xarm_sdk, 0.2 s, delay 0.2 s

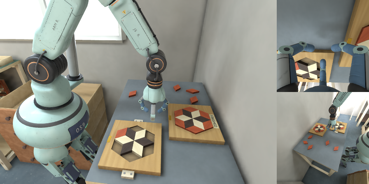R 397 89 46, -2 -1 -100, 95 -31 -2, 48, tips 0 -32 132, 28 16 133, -27 16 133. Base. Camera 522 -455 509, -28 80 -53, 95 32 -2
arm.set_servo_cartesian([396.6, 88.8, 46.2, -179.1, 0.8, 72.1])
arm.set_gripper_position(289)
arm.move_thumb(0.0, -32.1, 132.4)
arm.move_index(28.1, 16.2, 133.2)
arm.move_middle(-27.4, 16.3, 132.8)
base.move(0.0, 0.0, 0.0)

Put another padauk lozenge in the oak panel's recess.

arm.set_servo_cartesian([459.1, 170.8, 45.9, -179.5, 0.3, 73.8])
arm.set_gripper_position(290)
arm.move_thumb(0.0, -32.2, 132.3)
arm.move_index(28.2, 16.2, 133.1)
arm.move_middle(-27.4, 16.4, 132.7)
base.move(0.1, -0.1, 0.0)
